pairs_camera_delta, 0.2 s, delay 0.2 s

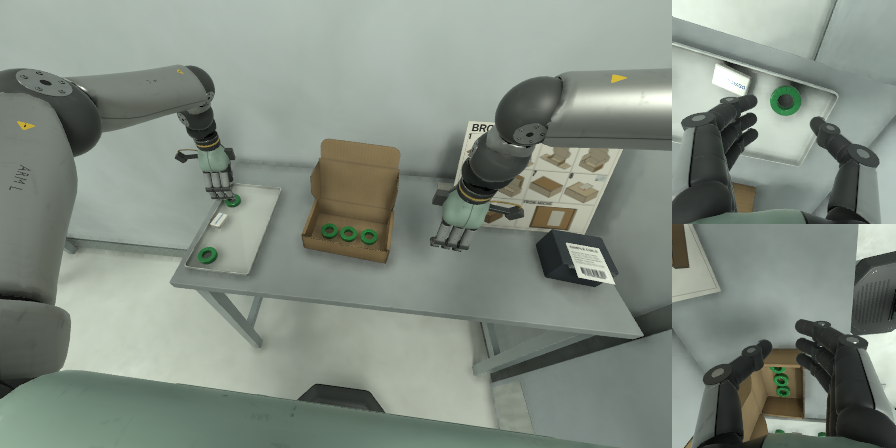R 246 18 577, 3 51 86, -24 84 -49, 27, tips 0 -23 145, 23 22 146, 0 21 146, -23 21 147. L -332 -115 785, -1 63 78, -7 -78 62, 62, tips 0 40 145, 23 -38 146, 0 -40 146, -23 -39 146. Base. Camera 618, 0 -62 -78

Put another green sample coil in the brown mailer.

R: position x=+0 y=+0 z=+0 rotation rx=+0.0 ry=-0.1 rz=+0.0 grip=+1 thumb thumb_x=+0 thumb_y=+0 thumb_z=+0 index index_x=+0 index_y=+0 index_z=+0 middle middle_x=+0 middle_y=+0 middle_z=+0 ring ring_x=+0 ring_y=+0 ring_z=+0 | L: position x=-1 y=+11 z=+14 grip=+1 thumb thumb_x=+0 thumb_y=+0 thumb_z=+0 index index_x=+0 index_y=+0 index_z=+0 middle middle_x=+0 middle_y=+0 middle_z=+0 ring ring_x=+0 ring_y=+0 ring_z=+0 | base forward=+0 left=+0 turn_left=+0.0
